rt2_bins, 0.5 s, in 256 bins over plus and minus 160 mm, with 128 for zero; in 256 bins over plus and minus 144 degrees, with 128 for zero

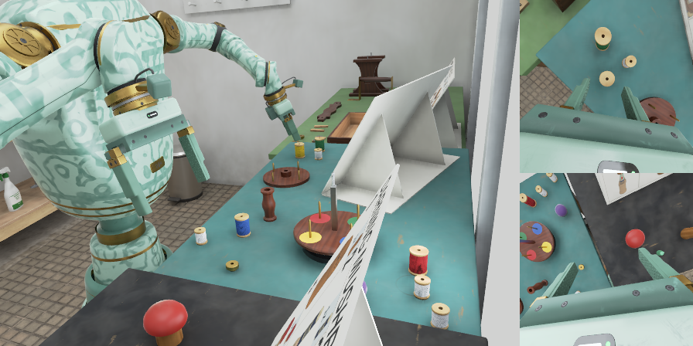R 398 -332 237, 34 -9 -94, -26 -97 0, 110. L 374 429 81, 29 18 -94, 51 -86 -1, 58. Base. Camera 709 -816 472, -32 87 -37, 95 31 -9

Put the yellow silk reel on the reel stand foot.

0 128 128 128 128 128 128 0 135 131 105 128 128 128 121 128 128 128
